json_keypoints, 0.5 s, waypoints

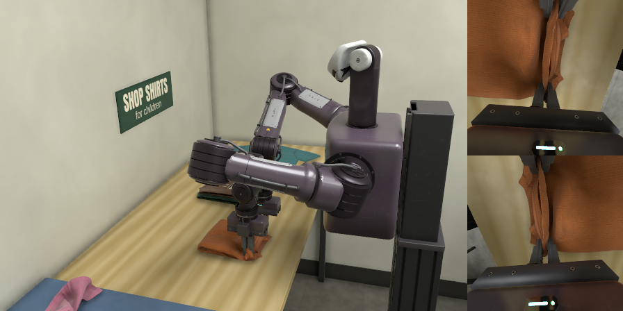R 346 -77 802, 0 0 -100, 100 -5 0, 8. L 356 52 802, 0 -1 -100, -100 6 0, 5. Base. Camera 2 1158 1539, 31 -89 -35, -95 -32 -4
{"right": {"points": [346.2, -77.0, 922.1, 332.3, -75.9, 802.1, 360.5, -77.2, 802.1]}, "left": {"points": [355.6, 53.0, 921.9, 343.0, 53.1, 801.9, 368.0, 51.6, 801.9]}, "base": [0.0, 0.0, 0.000]}

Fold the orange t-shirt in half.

{"right": {"points": [349.0, -77.0, 944.1, 335.8, -76.1, 824.2, 361.6, -77.2, 824.1]}, "left": {"points": [358.6, 52.6, 944.2, 346.5, 53.4, 824.2, 370.5, 52.0, 824.2]}}
